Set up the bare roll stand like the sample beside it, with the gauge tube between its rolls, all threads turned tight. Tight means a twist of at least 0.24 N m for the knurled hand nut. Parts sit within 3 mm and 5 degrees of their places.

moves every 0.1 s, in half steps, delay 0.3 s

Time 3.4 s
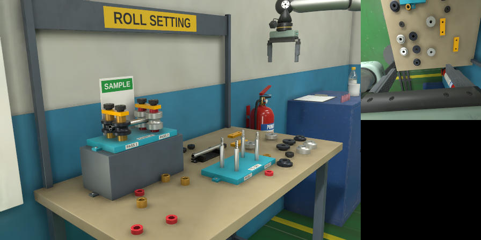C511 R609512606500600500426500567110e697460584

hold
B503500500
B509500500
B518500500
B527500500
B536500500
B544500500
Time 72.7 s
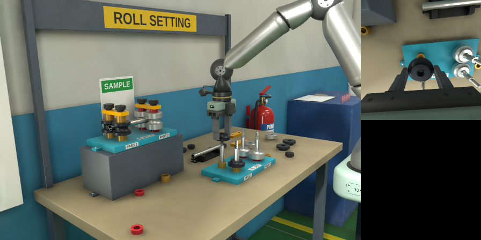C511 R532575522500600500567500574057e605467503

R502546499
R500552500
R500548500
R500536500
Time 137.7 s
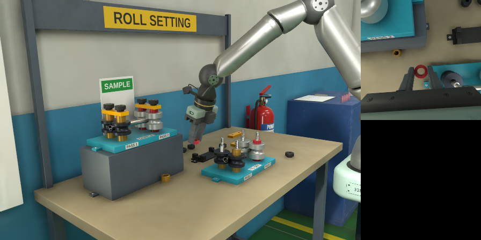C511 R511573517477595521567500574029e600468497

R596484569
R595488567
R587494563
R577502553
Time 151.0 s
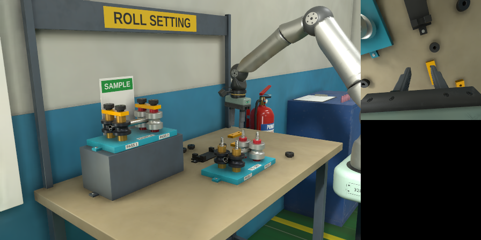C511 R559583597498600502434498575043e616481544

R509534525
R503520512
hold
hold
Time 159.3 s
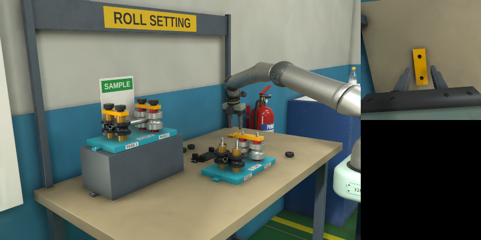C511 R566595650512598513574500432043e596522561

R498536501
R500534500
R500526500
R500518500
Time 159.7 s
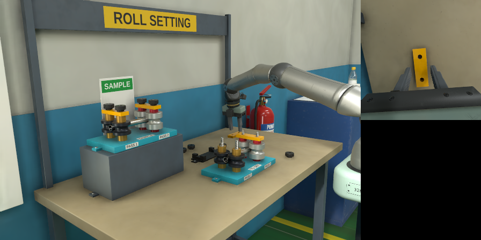C511 R566600650512598513574500432043e596524562

R500508500
hold
R500500500500500500460
R500500500500500500460
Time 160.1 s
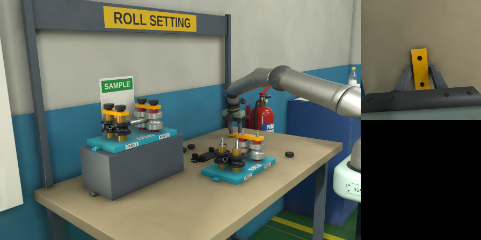C511 R566604650512598513574500432043e596526562

R500500500500500500460
R500500500500500500490
R500500500500500500490
R500500500500500500490
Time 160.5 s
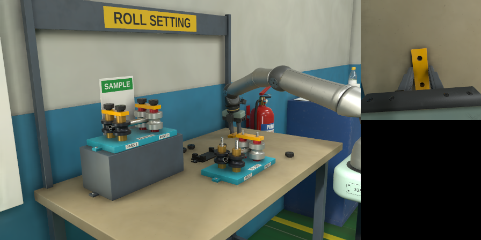C511 R566604650512598513574500432032e596526562

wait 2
R498478489500498500500
R493458474500496500500
R486442440498488501500
R478440410497480502500
R474440393497468502500
R476448387496458500500
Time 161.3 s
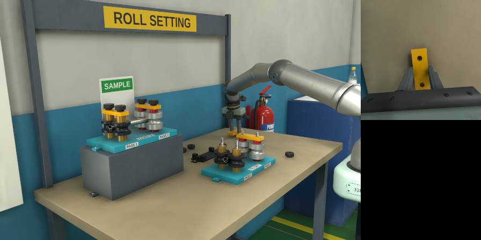C511 R565599646512598513576500434032e595520560

R475454386496454500500
R474456384496450500500e527416431
R474458384497450499500e534426434
R474460384498450501500e534434434
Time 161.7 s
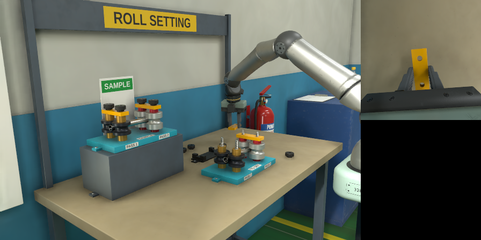C511 R559586619506599513592500461032e596490539

R471462383498450501500e532440435
R472462385498450501500e534448438
R471464383498450501500e537454439
R472466382500450500500e538460440
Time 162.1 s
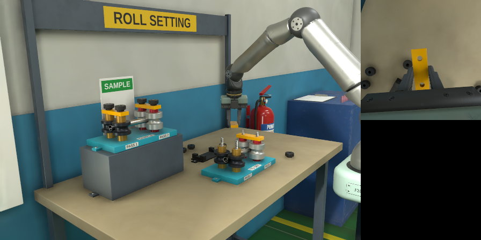C511 R554577593500599513600500499032e603474524

R472466382501450502500
R471468381501450502500
R471472381503452501500
R471476381504454502500
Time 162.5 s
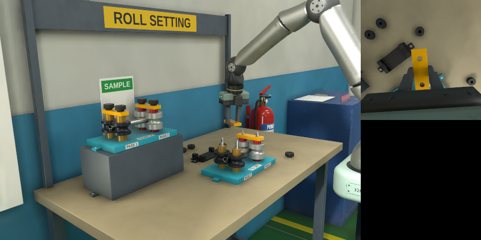C511 R548570566494599513593501538032e612465510

R473480380504460502500
R474488381503470501500
R473500391502480499500
R479512407500490500500
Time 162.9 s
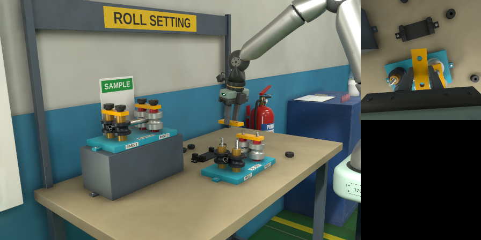C511 R542564539488599512574500567032e619460499

R486524438
R492530469
R498520489500500500500
hold
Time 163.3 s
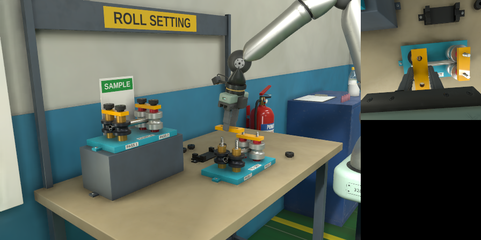C511 R538567519487598512567500574032e619460494

R500498500
hold
hold
hold
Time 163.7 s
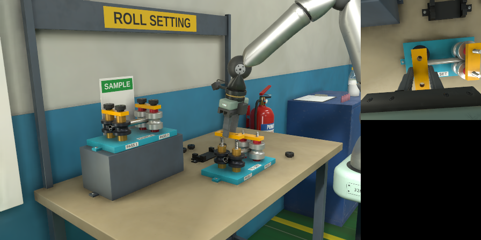C511 R538570518487598512567500574032e617460494

R501508502
R501518502
R500528500
R502532499
R500528500
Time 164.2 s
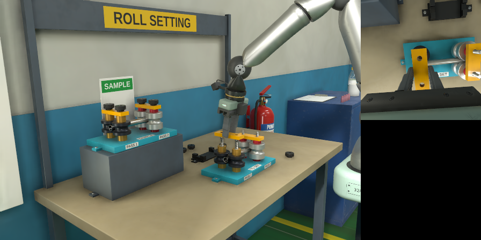C511 R537571518487598512567500574032e617460494

R500520500e489504512
R500510500
hold
hold
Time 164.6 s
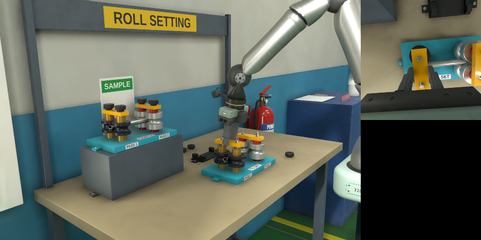C511 R537578518487598512567499574032e612462496

hold
R500500500500500500510
R500500500500500500508
hold
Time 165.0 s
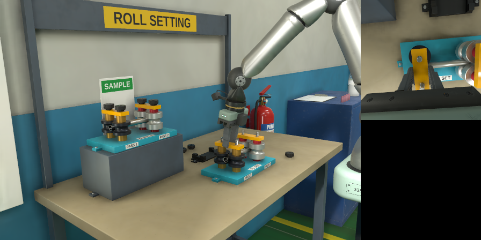C511 R537579518487598512567500574032e612462497

hold
R500496500
R500476500500498500500
R496452505500494500500
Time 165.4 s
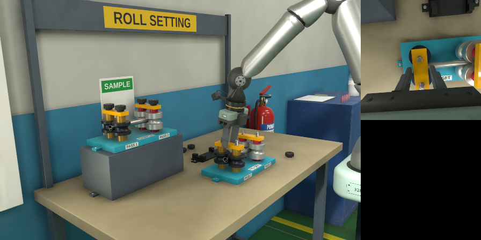C511 R537579518487598512567500574040e612462497

R487432525501484497500
R475426547500472493500
R459448574501458490500
R446482594501446490500
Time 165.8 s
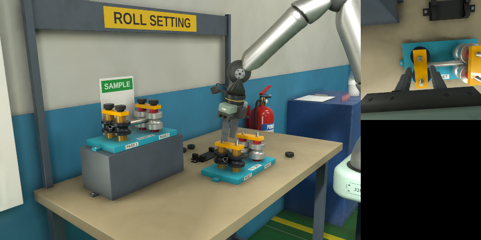C511 R536569520487598512562499578040e616460496

R440512603500442488500
R443528600500440488505
R445538599499440491500e438564585
R445546599499440491500e442574587
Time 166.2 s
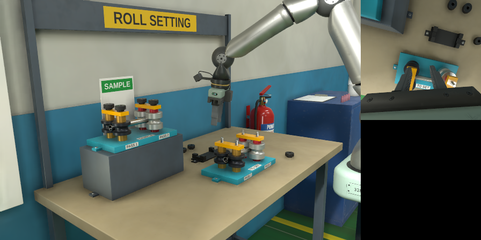C511 R527563536491599508534495594040e611464503

R445552597497440492500
R447556591498442494500
R449560592497444495500
R450562589497450495500
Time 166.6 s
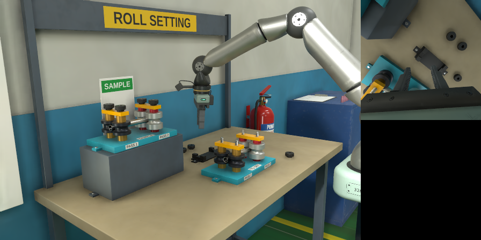C511 R512573561497600503483496598045e592483525

R455564578499464498500
R462560562500480500500
R472550542
R483538522
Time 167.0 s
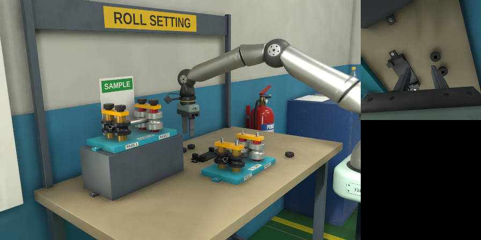C511 R503585578500600500451500587045e583502537

R494518509
hold
hold
hold
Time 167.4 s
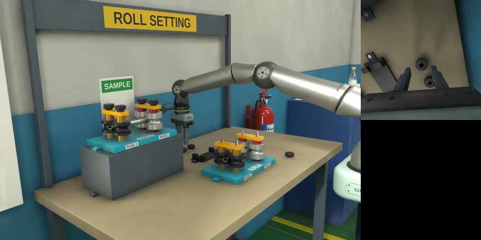C511 R498595586500600500446500584045e575521541

R498520501500498500500
R498538501
R500540500
R502528499
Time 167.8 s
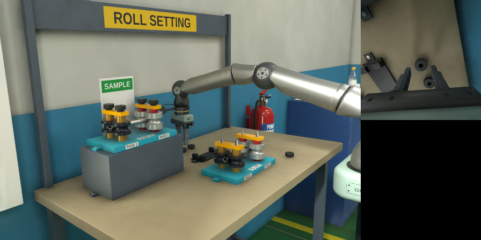C511 R497595586500600500446500584045e575522541

R500516500
hold
hold
R500500500500500500460
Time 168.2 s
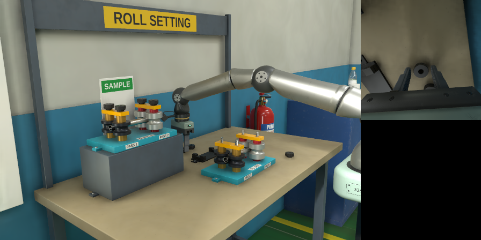C511 R497603586500600500445500584045e574525542

R500500500500500500460
R500500500500500500460
hold
hold
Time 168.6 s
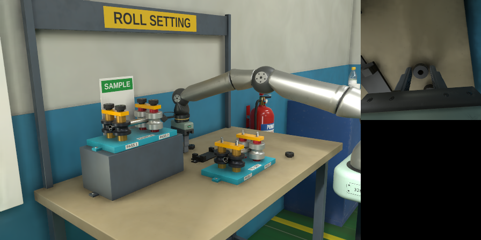C511 R497603586500600500445500584033e574525542

hold
R505478492500498500500
R509452480500490500500
R523436457500472500500
R535436435500454500500
R539440428500442500500
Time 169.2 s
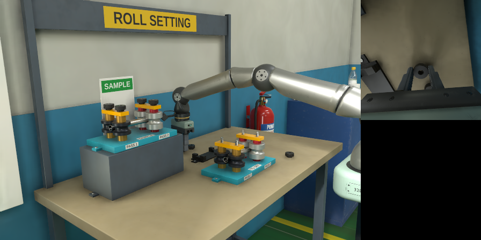C511 R498598584500600500443500582033e576520541

R538450429499438498500e550422485
R537458431499436498500e549434488
R537458431499436498500
R538460429499436498500
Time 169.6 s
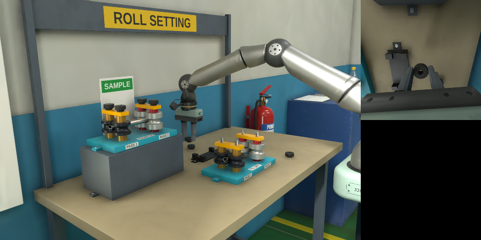C511 R507586569500600500415500552033e586498537

R539462428500438500500
R538462426498438501500
R538464426499438498500
R538468426499436498500
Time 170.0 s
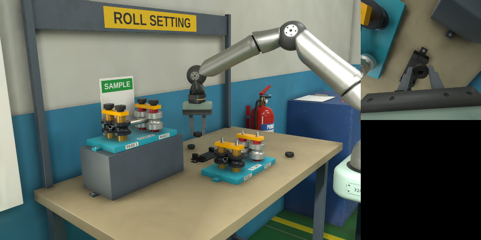C511 R514578556500600500401500511033e594488534

R542468421499438498500
R544474417500452500500e544462472
R543482418498468501500e540466470
R532496439497482499500
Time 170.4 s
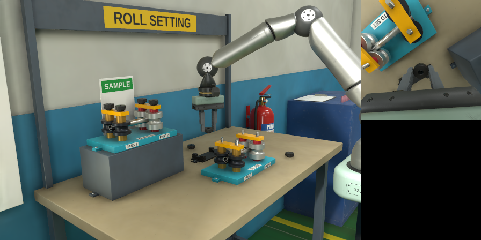C511 R523570539500600500407500463033e604477528

R520510464
R506512484
hold
hold
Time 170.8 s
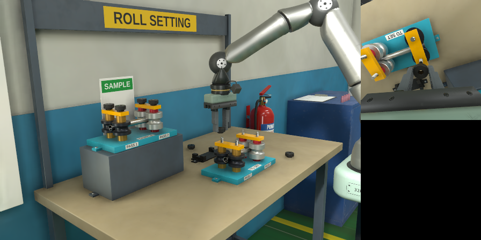C511 R532568524500600500417500444033e613469522

hold
hold
hold
R500504500
R502510499
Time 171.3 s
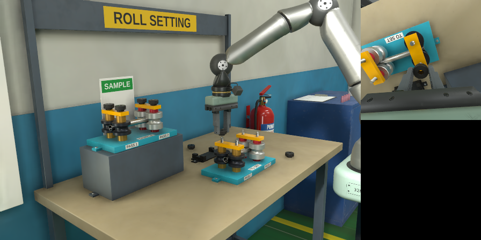C511 R532569523500600499417500444033e613469521

R502510499
R500508500
R500510500
R500510500
R500508500
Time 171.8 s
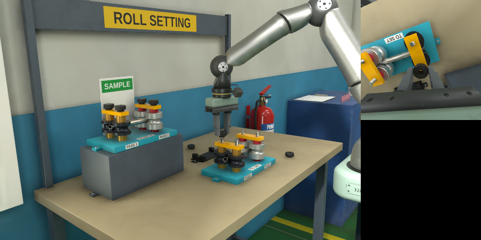C511 R532570523500600499417500444033e612469521

R500508500
R500510500
R500510500
R500508500
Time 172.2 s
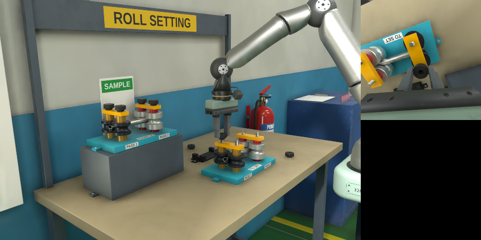C511 R532572523500600499417500444033e611470522

R500500500
hold
hold
hold
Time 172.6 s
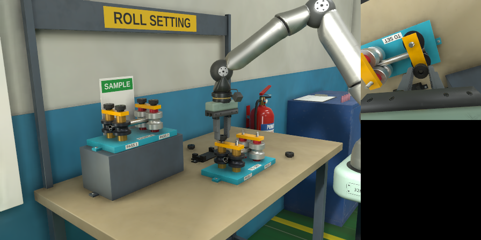C511 R532574523500600499417500444033e611470522

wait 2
R500500500503550501500
R500502500503600501500
R500502500503616501500
R500502500500616500500
R500502500500616500500
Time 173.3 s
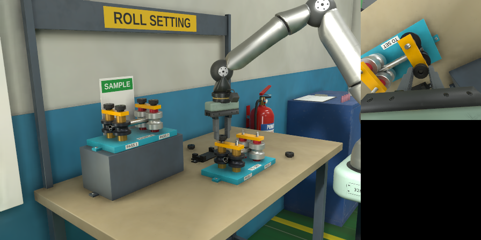C511 R532574523500600500402500478033e610469518

R500502500500616500500e493496478
R500502500501618502500
R500502500501618502500
R500502500501616502500
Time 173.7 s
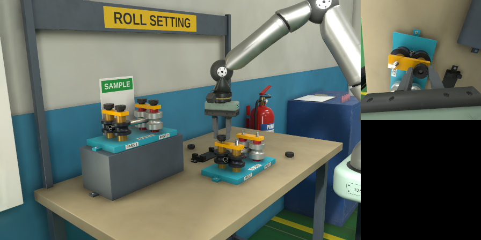C511 R532574523500600501415500553033e609467513

R498502501501616502500
R498502501500616500500
R498502501501616502500e495498484
R498502501501618502500
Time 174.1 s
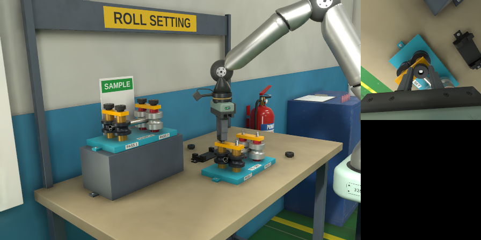C511 R532574523500600500500500600033e607466506

R500502500501618502500
R500502500501616502500
R500502500500616500500
R500502500498616501500
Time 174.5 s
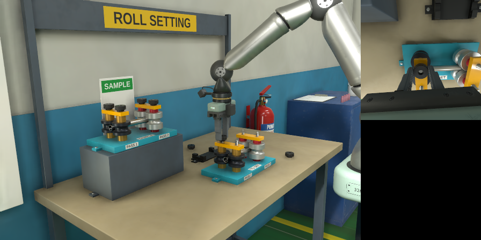C511 R532574523500600501579499562033e605466502

R500502500499616503500
R500502500501616502500e496500486
R500502500501618502500
R500502500501618502500
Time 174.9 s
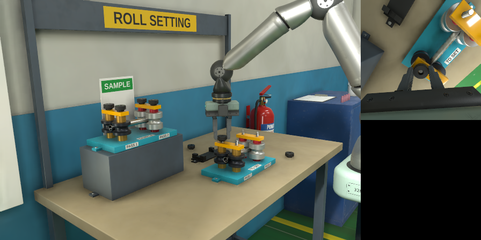C511 R532574523500600500597500478033e604466497

R500502500501608502510
R500502500501566502509
R500500500501522502500
hold
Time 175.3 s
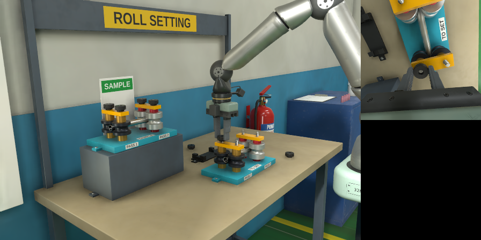C511 R532574523500600500545500411043e602466493

R498500501500492500500
R498500501500450500500
R500500500500406500500
R501500502500386500500
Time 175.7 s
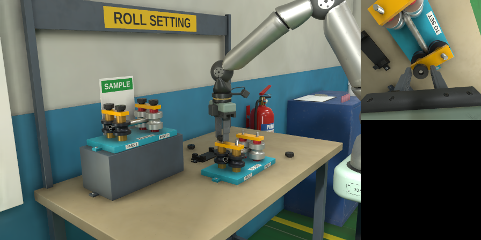C511 R532574523500600500538501408042e602466492

R500500500502384499500e509500525
R500500500502384499500
R500498500499382498500
R500500500499382498500
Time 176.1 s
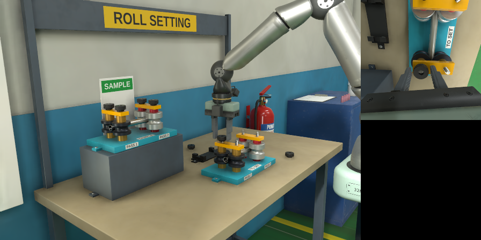C511 R532574523500600501593501463042e604466496

R500500500500384500500
R500500500500384500500
R500500500500384500500e507500526
R500500500502384499500
